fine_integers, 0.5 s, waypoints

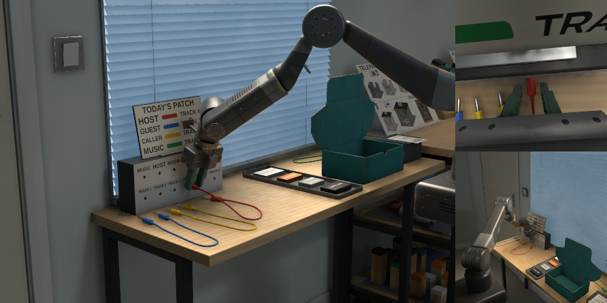R 703 382 53, 38 3 -93, 7 -100 0, 30. Base. Camera -649 1480 552, 72 -65 -23, -67 -74 -1
70320,38156,5262,-30681,-1123,-5994,3049,0,0,0

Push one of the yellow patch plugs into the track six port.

61798,48305,7164,-30288,-3241,-5835,3049,20,1,-2
